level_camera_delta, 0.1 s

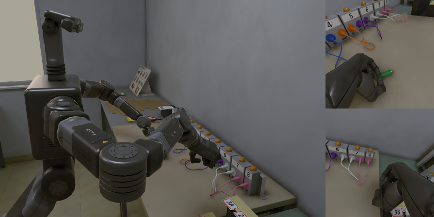R 150 460 805, 0 95 32, 100 0 -2, 12, tips 18 27 106, 17 66 108, 6 43 74, -10 40 66, -22 39 59. L -22 658 1182, -11 88 -46, -97 0 22, 0, tips 18 -37 104, 19 -56 105, 6 -43 71, -10 -40 63, -21 -39 57. Base. Camera 652, 0 30 95, 100 -1 0

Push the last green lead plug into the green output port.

R500500500500500500499t500500500i499499500m500500500r500500500l501500499 L500501500500500500501t500497499i500504499m500500497r500500498l501499498 B500500500
